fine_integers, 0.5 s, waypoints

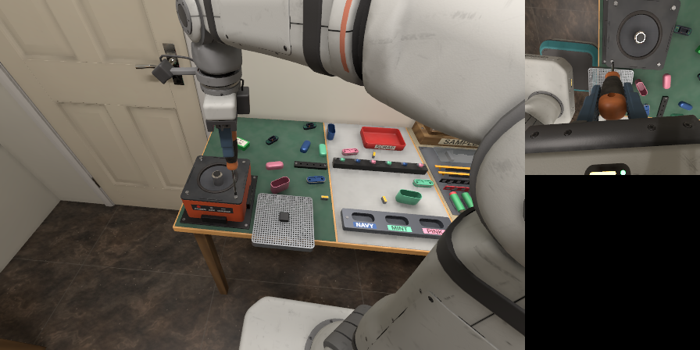R 349 278 272, 0 0 -100, 98 18 0, 31. Base. Head 8 48. Camera 2 161 579, 66 9 -74, 14 -99 0
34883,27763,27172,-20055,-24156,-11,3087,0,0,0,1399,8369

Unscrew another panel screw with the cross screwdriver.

34804,27771,26354,-27295,-15509,-16,2163,3,0,-5,1399,8378
